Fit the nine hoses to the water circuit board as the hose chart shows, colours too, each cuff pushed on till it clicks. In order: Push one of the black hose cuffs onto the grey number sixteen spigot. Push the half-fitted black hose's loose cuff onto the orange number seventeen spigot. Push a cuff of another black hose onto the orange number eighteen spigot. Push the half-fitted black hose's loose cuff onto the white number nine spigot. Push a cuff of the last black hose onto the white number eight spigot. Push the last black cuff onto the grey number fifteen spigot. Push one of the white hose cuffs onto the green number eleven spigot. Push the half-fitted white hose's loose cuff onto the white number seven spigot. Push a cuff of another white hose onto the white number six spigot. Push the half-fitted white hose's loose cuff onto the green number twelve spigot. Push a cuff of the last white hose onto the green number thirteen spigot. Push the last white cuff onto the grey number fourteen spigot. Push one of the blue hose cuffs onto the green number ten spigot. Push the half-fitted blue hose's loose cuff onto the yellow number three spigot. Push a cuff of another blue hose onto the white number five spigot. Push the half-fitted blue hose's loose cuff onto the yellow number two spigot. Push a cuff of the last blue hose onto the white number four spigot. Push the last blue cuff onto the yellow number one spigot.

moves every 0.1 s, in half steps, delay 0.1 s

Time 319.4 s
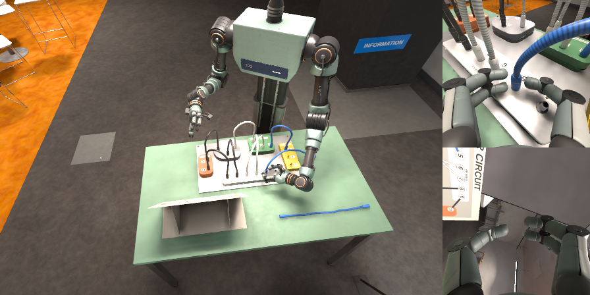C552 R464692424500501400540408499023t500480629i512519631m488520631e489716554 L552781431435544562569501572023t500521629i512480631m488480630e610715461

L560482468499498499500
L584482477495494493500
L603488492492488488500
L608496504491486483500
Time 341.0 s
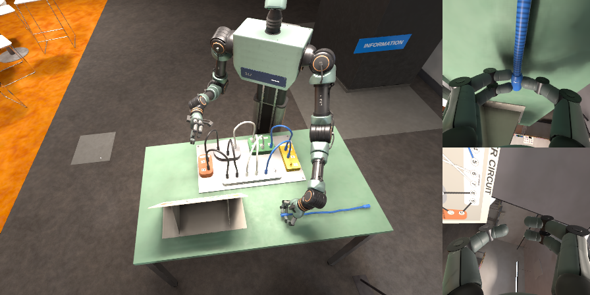C552 R464703424500501400540408499023t500480629i512519631m488520631e489728554 L568790371460591508508512401011t500515629i512487629m488487630e611717442

L504466501
hold
hold
hold
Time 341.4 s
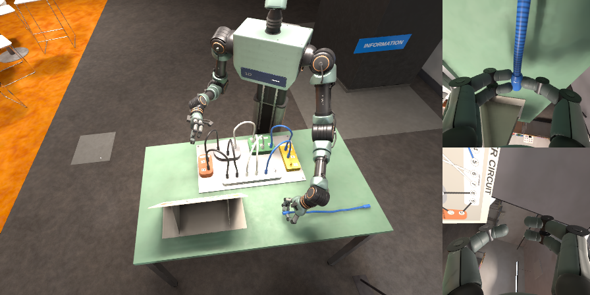C552 R464703424500501400540408499023t500480629i512519631m488520631e489728554 L569785371460591508508512401011t500515629i512487629m488487630e614718443

hold
hold
L503492511506496500500
L506488520514490499500
L509484525521486498500
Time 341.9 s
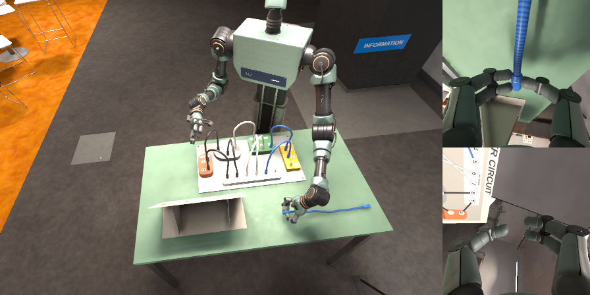C552 R464703424500501400540408499023t500480629i512519631m488520631e489728554 L570784372460591509510515402011t500515629i512487629m488487630e614718443

L511482529525484496500
L513478533528482496500
L513476536531480499500
L514474540534478499500
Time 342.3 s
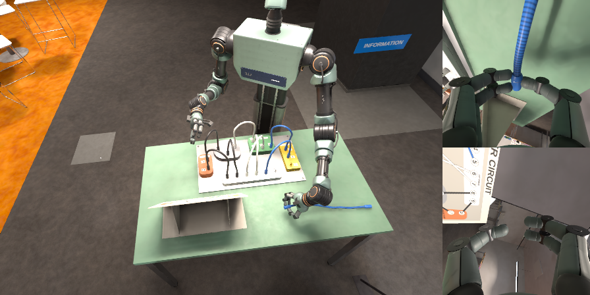C552 R464703424500501400540408499023t500480629i512519631m488520631e489728554 L572781379460589521522532408011t500515629i512487629m488487630e616717442

L514474540532478497500
L516474542532478497500
L516472545530476497500
L516468550527474495500
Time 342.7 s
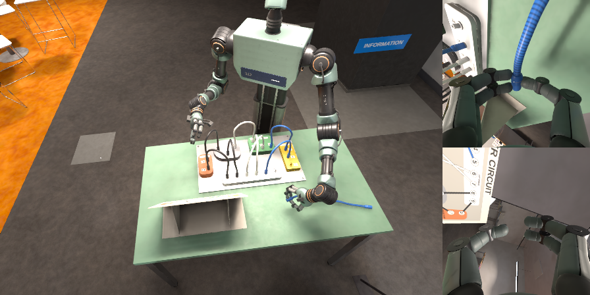C552 R464703424500501400540408499023t500480629i512519631m488520631e489728554 L575776387457583534537551422011t500515629i512487629m488487630e620717443

L521464557527474492500
L522460561526474489500t500488492i500509496m500511494
L521458560526474489500t500486491i500510495m500512493
L521462554529474492500t500485490i500511495m500513493
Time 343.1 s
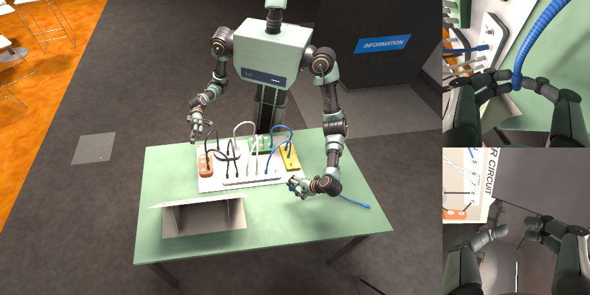C552 R464703424501501400540408499023t500480629i512519631m488520631e489728554 L579768398455580540554560441011t500515629i512487629m488487630e629717449

L518464552532476497500
L519464550531476499500
L519460553531476496500t500488493i500508497m500511495
L522456561531476490500t500489493m500510495
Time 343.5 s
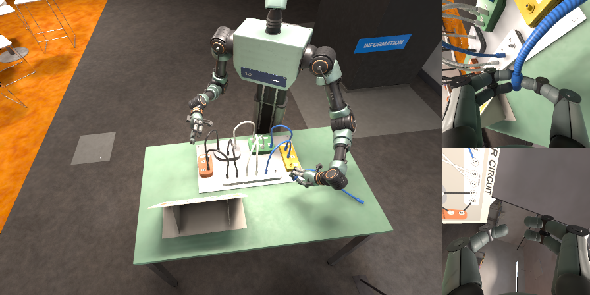C552 R464704424501501400540408499023t500480629i512519631m488520631e489728554 L583761409450572548564568465010t500515629i512487630m488488630e640715454

L522452567529480486500
L524450568526482481500t500487491i500509495m500511493
L522450567527484476500t500486491i500510495m500512493
L522452564529486475500t500485490i500511494m500513492
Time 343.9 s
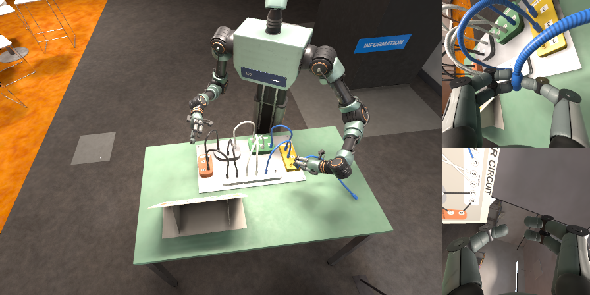C552 R464703424501501400540408499023t500480629i512519631m488520631e489728554 L588751422451568554576564488010t500515629i512487630m488488631e654708459

L519454559529488475500
L518456557530490476500
L515462555530490479500
L511468551530488479500t500486491i500509495m500512493
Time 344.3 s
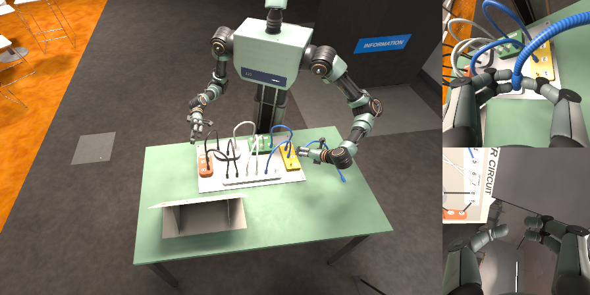C552 R464704424500501400540408499023t500480629i512519631m488520631e489728553 L592742434458564564586550507010t500515629i512487630m488488631e663698460

L503476541530486482500t500489494i500507497m500510495
L494486533531480487500
L488496522529476492500
L481506515527472495500t500489493
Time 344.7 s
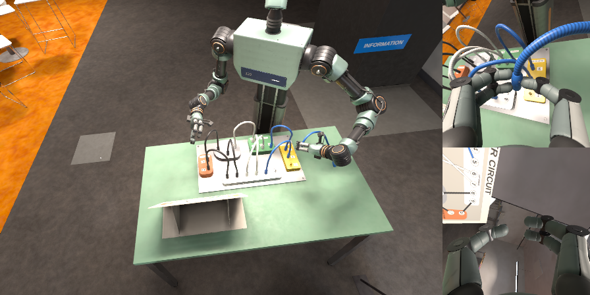C552 R464703424500501400540408499023t500480629i512519631m488520631e489728554 L592738442456555571589537527010t500515630i512487630m488488631e666695461

L473514508525470496500
L465526500525470499500
L456536492524470500500
L446550482523468499500
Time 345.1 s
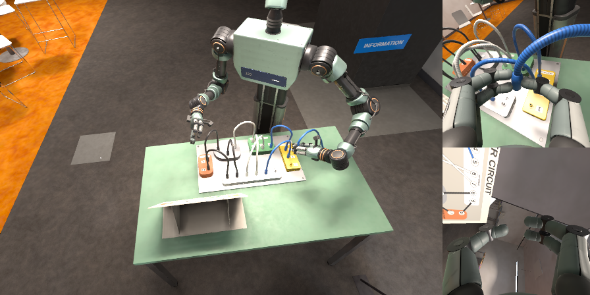C552 R464703424500501400540408499023t500480629i512519631m488520631e489728553 L586742442442542570582527551010t500515630i512487630m488488631e664700465

L442558477521468495500
L440568474519472491500i500508496m500510494
L438578473518476489500t500487491i500509495m500511493
L447578478512484487500t500486490i500510494m500513492
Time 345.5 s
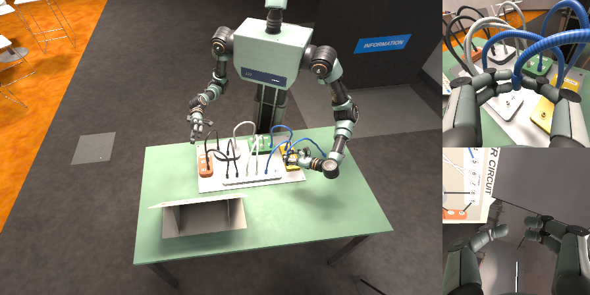C552 R464703424500501400540408499023t500480629i512519631m488520631e489728553 L573755437430534563570515570010t500515630i512487630m488488631e649715470

L457572485509490484500t500485490i500511494
L471558490505496486500
L480544495502502491500
L490524499500502494500
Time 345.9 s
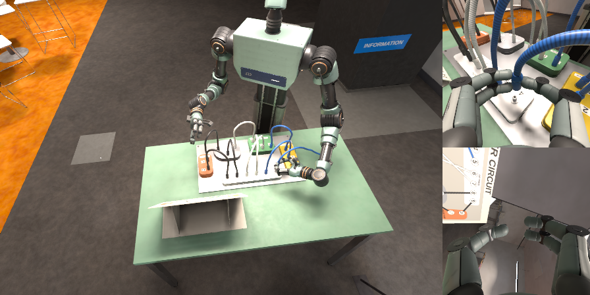C552 R464703424500501400540408499023t500480629i512519631m488520631e489728553 L565769433429536561566504575010t500515630i512487630m488488631e633723469

Lt500486491i500509496m500512493
L501500501t500489493i500507497m500510494
hold
hold
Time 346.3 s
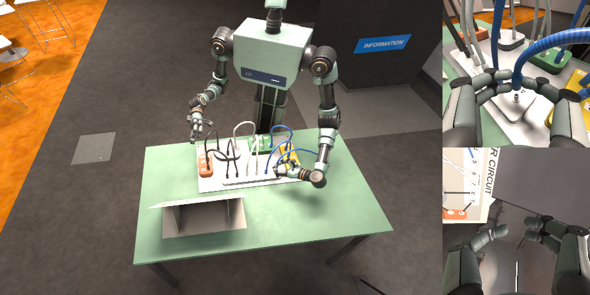C552 R464703424500501400540408499023t500480629i512519631m488520631e489728554 L564771433430537561567503574010t500515630i512487630m488488631e630724468

hold
hold
hold
hold
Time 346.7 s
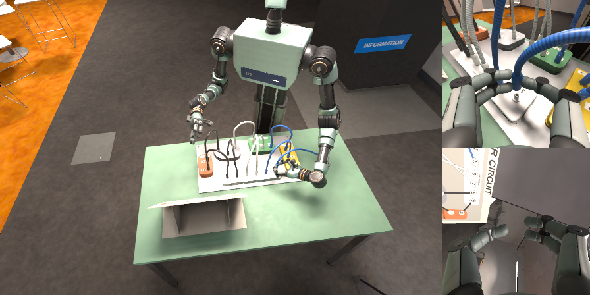C552 R464703424500501400540408499023t500480629i512519631m488520631e489728554 L564771433430537561567503574010t500515630i512487630m488488631e630724468

hold
L501510501
R500498503 L501522501
L501526501
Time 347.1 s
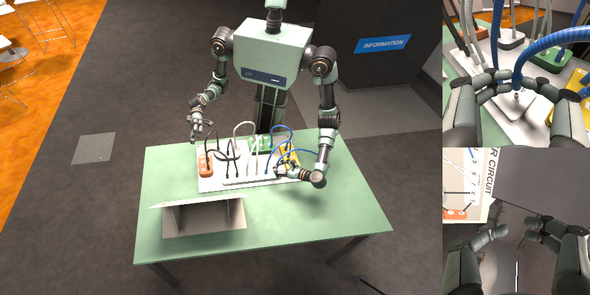C552 R464703424500501400540408499023t500480629i512519631m488520631e489728554 L565773433430537561567503574010t500515630i512487630m488488631e630724468

L500520503
L500516503
L501514501
L501514501
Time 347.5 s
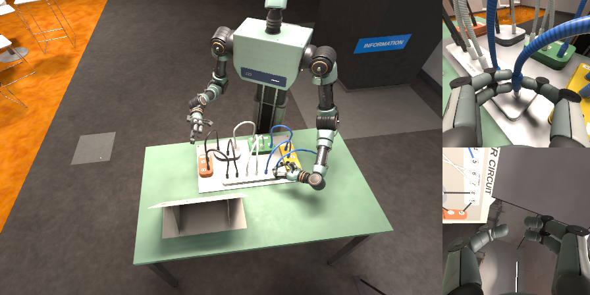C552 R464703424500501400540408499023t500480629i512519631m488520631e489728554 L565777433430537561567503574010t500515630i512487630m488488631e628725468

L500512500
L499514501
L500516503
L501520501i500508496
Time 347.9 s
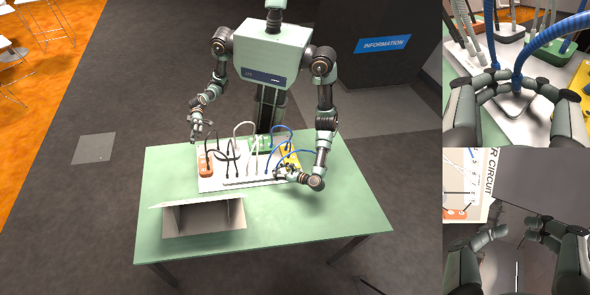C552 R464703424500501400540408499023t500480629i512519631m488520631e489728554 L565780433430537561567503574011t500515630i512487630m488488631e626725467

L501520501t500487492i500509495m500512493
L501522501t500486490i500510494m500513492
L501524501t500485490i500511494
L501520501
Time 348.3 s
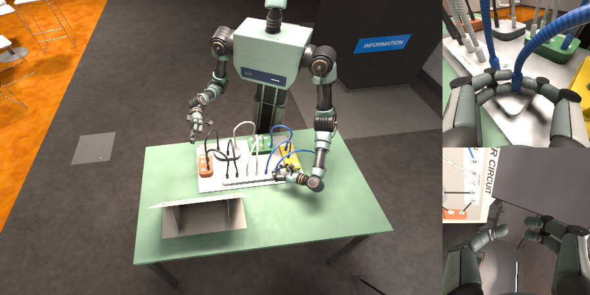C552 R464703425500501400540408499023t500480629i512519631m488520631e489728554 L564783433430537561567504574010t500515629i512487630m488488630e624725465

hold
L503508500
L503502500
L503496500501500499500
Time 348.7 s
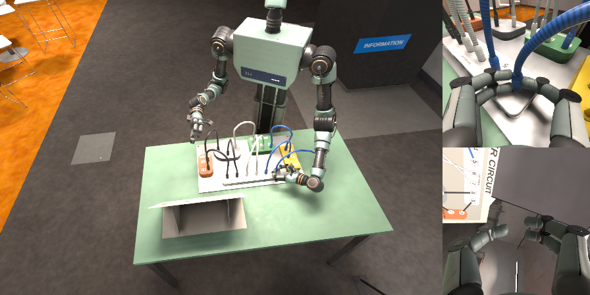C552 R464703425500501400540408499023t500480629i512519631m488520631e489728554 L564783433430537561567503574010t500515629i512487629m488488630e624725465

L503492500
hold
hold
hold
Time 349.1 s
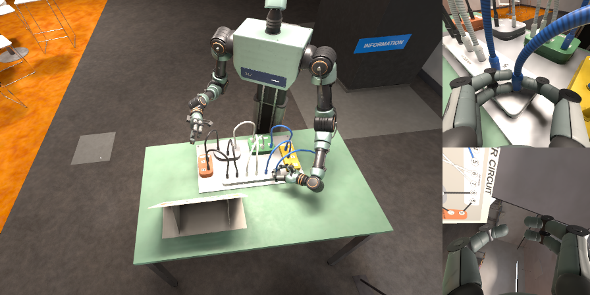C552 R464703424500501400540408499023t500480629i512519631m488520631e489728554 L564783433431538562567502574010t500515630i512487630m488488631e624725466

L501494501t500492495i500506497m500507496
Lt500501500i500501500m500501500
Lt500502500i500499500m500498500
Lt500503500i500497500m500497500
Lt500503500i500496500m500495500
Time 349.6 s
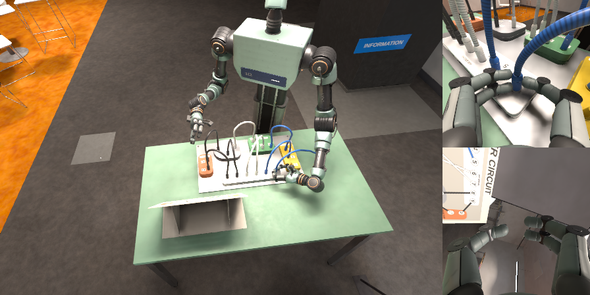C552 R464703424500501400540408499023t500480629i512519631m488520631e489728554 L565782433431537562567503574013t500517630i512486630m488487631e624725466

Lt500504500i500495500m500494500
hold
hold
hold
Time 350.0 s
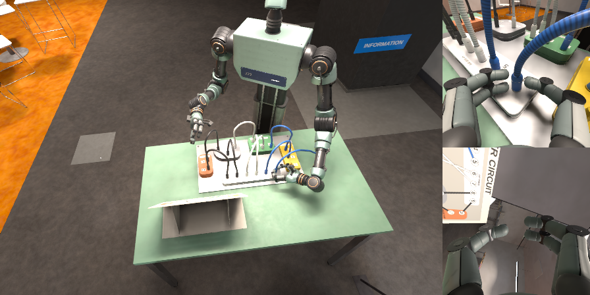C552 R464703424500501400540408499023t500480629i512519631m488520631e489728554 L565782433431537562567503574023t500521630i512481630m488481631e625725466

Lt500499500
Lt500499500
hold
L506496497
L515492489
L527486476
L538484467
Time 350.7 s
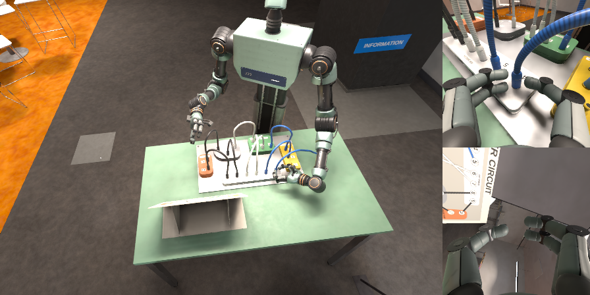C552 R464703424500501400540408499023t500480629i512519631m488520631e489728554 L566782432431537562567503574022t500520630i512481630m488481631e625725465

L556480454498496496500
L573480445500488489500
L585480437498480482500
L588482437496478478500
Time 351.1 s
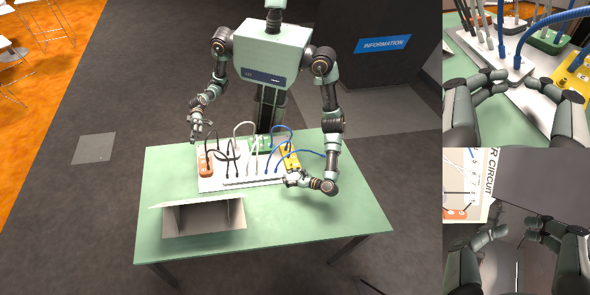C552 R464703424500501400540408499023t500480629i512519631m488520631e489728554 L579778421429541558563499578022t500520630i512481630m488481631e631721459

L588484437495478476500
L590486438496480475500
L585486440496480475500
L576486447496482478500
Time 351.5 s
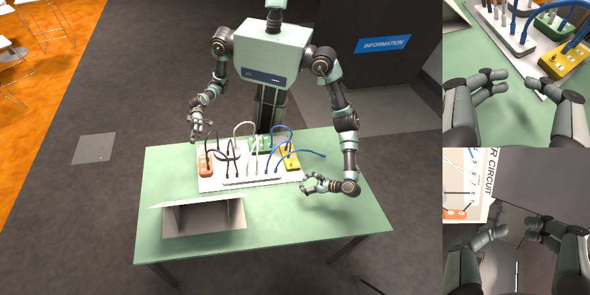C552 R464703424501501400540408499023t500480629i512519631m488520631e489728554 L597776407430555546550492586022t500520630i512481630m488481631e643713454

L562488459496484480500
L547490470498488485500
L530494482498494490500
hold
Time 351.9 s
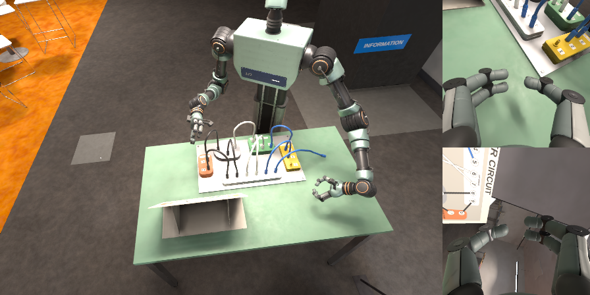C552 R464703424500501400540408499023t500480629i512519631m488520631e489728554 L609774399433564538540488591022t500520630i512481630m488481631e649707451

L503498500
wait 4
L499496504
hold
hold
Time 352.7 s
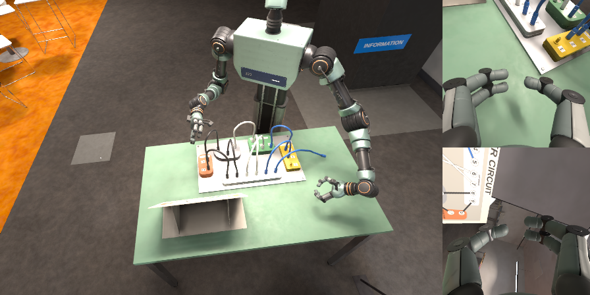C552 R464703424500501400540408499023t500480629i512519631m488520631e489728554 L610774398434565537539488591022t500520630i512481630m488481631e650707451

hold
B497498504
B489490515
B478479531
B468468546
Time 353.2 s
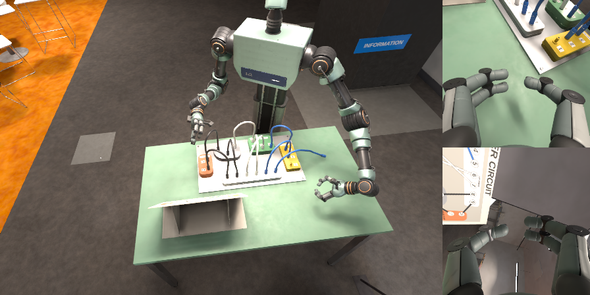C552 R465704423502502400540408499023t500480629i512519631m488520631e488728555 L612774400433565536538488592022t500520630i512481630m488481631e650707454

B461461556
B458458560
B458458560
B464463553
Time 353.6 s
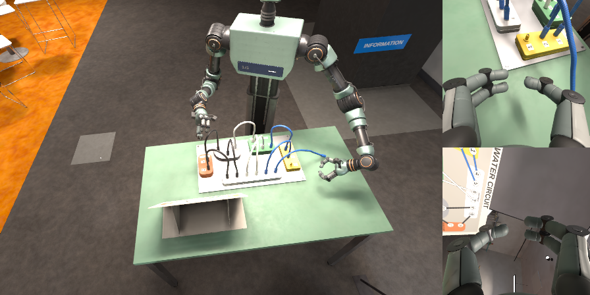C552 R474703432517501401539408506023t500480629i512519631m488520631e477727564 L622773430429565526524488596022t500520630i512481630m488481631e653706489

B472472540
B483483526
hold
hold
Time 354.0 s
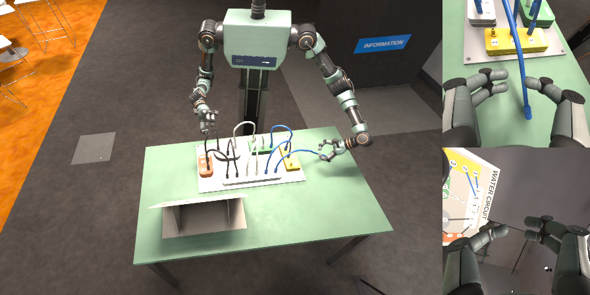C552 R479703439528501404538408511023t500480629i512519631m488520631e468728569 L627773455426565517512489599022t500520630i512481630m488481631e651707516

hold
hold
hold
hold
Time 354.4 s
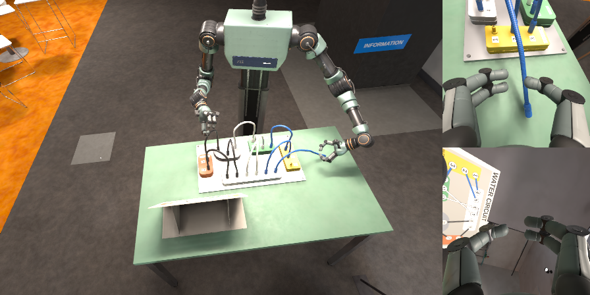C552 R481704437529501404539408510023t500480629i512519631m488520631e468728569 L628774453426565517512488599022t500520630i512481630m488481631e651707516

R496500507 L497498506
R499510501e503510497 L500508500e499510499
R500518497e500518497 L500516497e499518499
R499516499e500518497 L499516499e500518500
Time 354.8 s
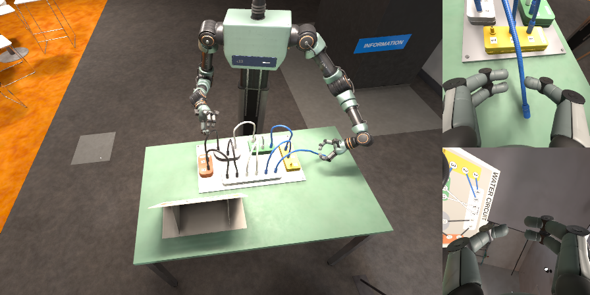C552 R480704438529501404538408511023t500480629i512519631m488520631e468728569 L628774455426565517512488599022t500520630i512481630m488481631e651707516

L499504501
hold
hold
R499498504
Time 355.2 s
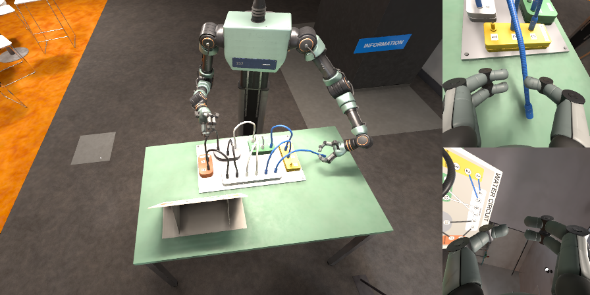C552 R480706438529501404538408510023t500480629i512519631m488520631e467730569 L628776454426565517512488599022t500520630i512481630m488481631e651709516

hold
L501498501501500496500t500502500i500498501m500498500
L510496501504500490500
L517496502506500484500i500498500
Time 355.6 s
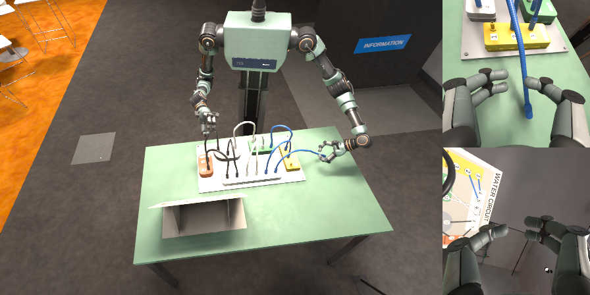C552 R480706438529501404538408510023t500480629i512519631m488520631e467730569 L628777454427566517512488599023t500521630i512481630m488480631e651709516

L519500504509500478500
L517504508510500474500
L516508512512500470500
L516512515511500467500
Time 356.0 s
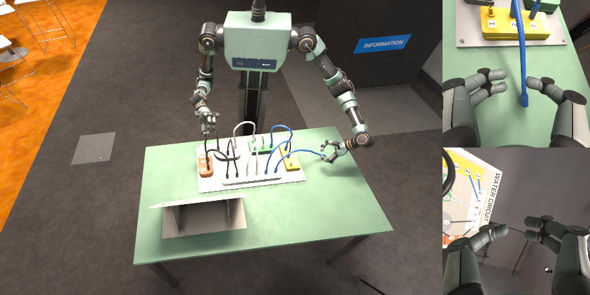C552 R480706438529501404538408510023t500480629i512519631m488520631e468730569 L632777455436574521510480598026t500522630i512479630m488479631e652708516

L516514515511500467500
L515514516511500467500
R499498501 L516512515510500466500
L516510515509498467500
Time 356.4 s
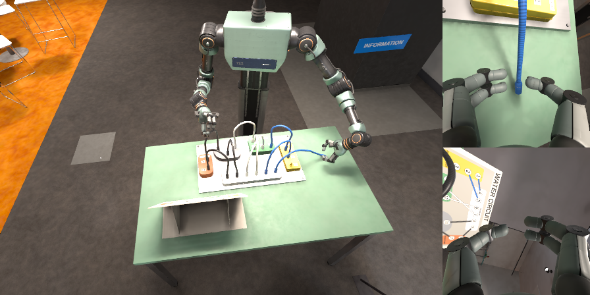C552 R480706438529501404538408510023t500480629i512519631m488520631e468730569 L636781457455585528504471596026t500522630i512479630m488479631e651709517

L515508514509498470500
L512508514509498476500
L509504511506498481500
L506502508504500487500
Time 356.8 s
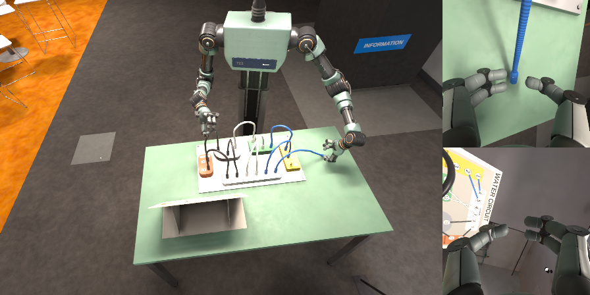C552 R480706438529501404538408510023t500480629i512519631m488520631e468730569 L640783460473591533496465594026t500522630i512479630m488479631e649711518

hold
hold
hold
L497510506499504504500
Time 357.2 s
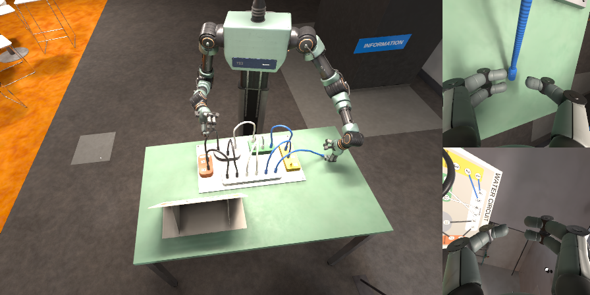C552 R480706438529501404538408510023t500480629i512519631m488520631e468730569 L641784461478591534494464593026t500522630i512479630m488479631e649712518

L498524509498508509500
L498536511496508510500
L499536510496508510500
L500532508
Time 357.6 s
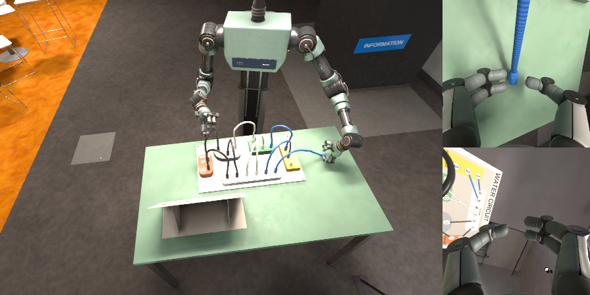C552 R480706438529501404538408510023t500480629i512519631m488520631e468730569 L640789462475591534500465594026t500522630i512479630m488479631e647713518

L497526506
L496518504
L497512503
hold
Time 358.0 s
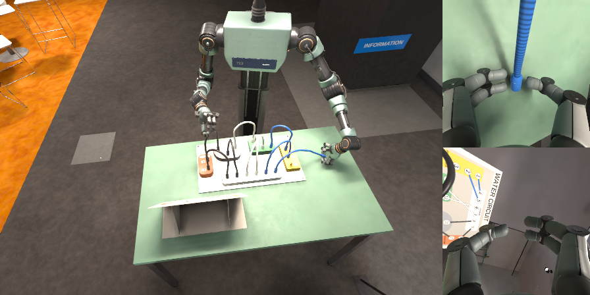C552 R480706438529501404538408510023t500480629i512519631m488520631e468730569 L640794463473590534502466594026t500522630i512479630m488479631e645715518

hold
Lm500498501
L500504506501500501500
hold
Lm500497501
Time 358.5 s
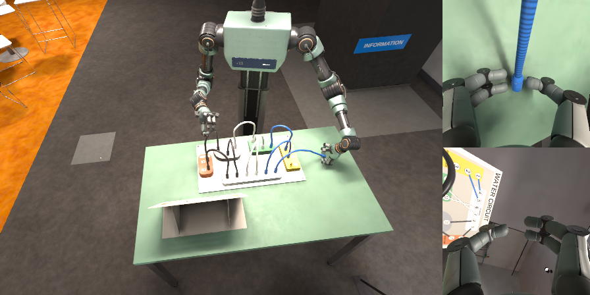C552 R480706438529501404538408511023t500480629i512519631m488520631e468730569 L640794463473591533502467594026t500522630i512479630m488480630e645715518

Lt500495500i500504500m500502501
Li500505500m500504501
Lt500495500
Lt500497500i500505500m500504500
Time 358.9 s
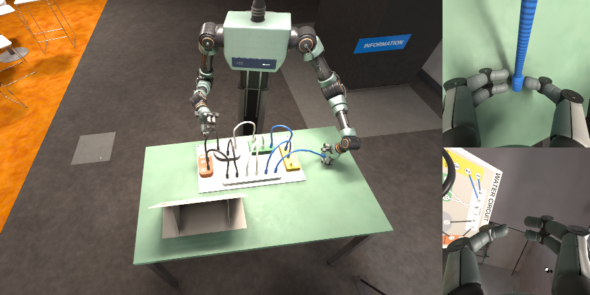C552 R480706438529501404538408510023t500480629i512519631m488520631e468730569 L640794462473591533502467594019t500518630i512482630m488482630e645715518

L499502507t500497500i500505500m500505500
Li500505500
Lt500502500i500499500m500504501
Li500499500m500504501
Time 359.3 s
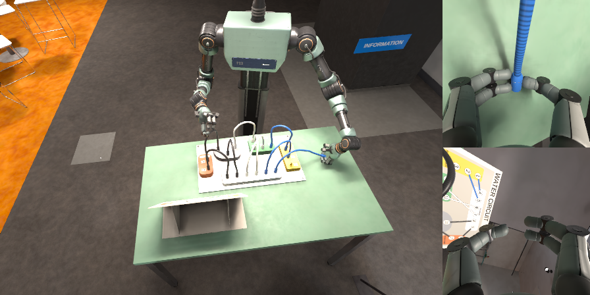C552 R480706438529501404538408511023t500480629i512519631m488520631e468731569 L640795463473591533502466594013t500517630i512486631m488486630e645715518

Lt500494496i500505497m500503498
Lt500487493i500510495m500506496
L499500504t500483490i500514493m500509494
L500492503t500486491m500510494
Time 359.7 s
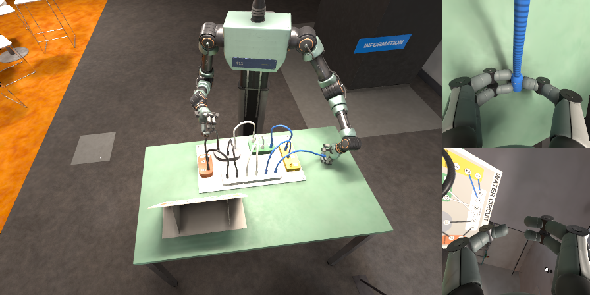C552 R480706438529501404538408510023t500480629i512519631m488520631e468730569 L640795463473590533502466594011t500515629i512487630m488488630e645715518

L501482501t500486492m500511494
L503464497
L503452497
L504450496
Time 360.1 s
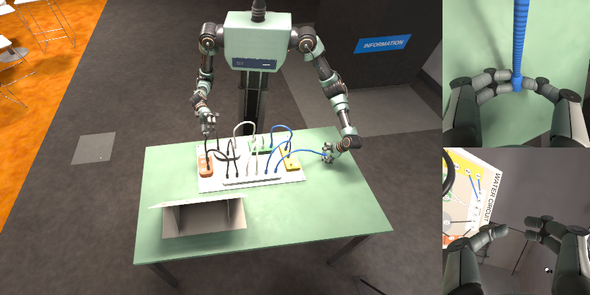C552 R480706438529501404538408510023t500480629i512519631m488520631e468731569 L641790462473590534502466594010t500515629i512487630m488488630e646714518

L504458498
L501474499
hold
hold
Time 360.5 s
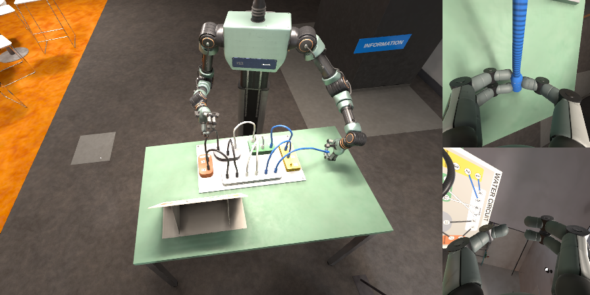C552 R480706438529501404538408511023t500480629i512519631m488520631e468730569 L641783462473590534502466594010t500515629i512487630m488488630e650711519

hold
L487494491499498507500
L475490480496494516500
L465486470495490523500
